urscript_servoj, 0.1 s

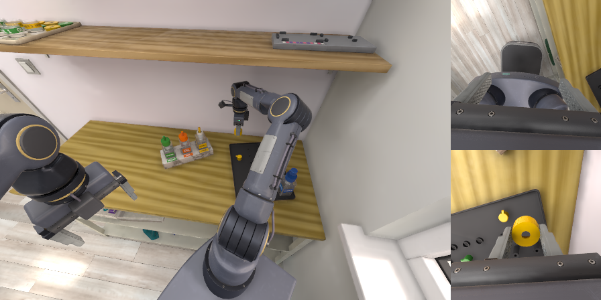R joints 79 36 49 67 -43 76 -62, 354 -643 161, 0 -1 -100, 49 -87 0, 42. L joints -58 19 -7 89 -10 89 53, 308 -25 369, 0 0 -100, 0 -100 0, 110. Torso joints 557. Base. Head -54 47. Camera 19 -66 730, 40 -55 -74, -81 -59 0
servoj([1.3750, 0.6223, 0.8477, 1.1762, -0.7552, 1.3298, -1.0805]) # right
rq_move(157) # right
servoj([-1.0173, 0.3276, -0.1299, 1.5457, -0.1761, 1.5465, 0.9171]) # left
rq_move(0) # left
set_torso([0.557])
set_base([0.000, 0.000, 0.0000])
set_head([-0.9411, 0.8267])

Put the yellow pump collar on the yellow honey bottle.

servoj([1.2732, 0.6328, 0.8851, 1.1523, -0.7886, 1.3914, -1.1819]) # right
rq_move(168) # right
servoj([-1.0169, 0.3275, -0.1301, 1.5477, -0.1758, 1.5446, 0.9170]) # left
set_base([0.000, 0.000, 0.0005])
set_head([-0.9390, 0.8267])
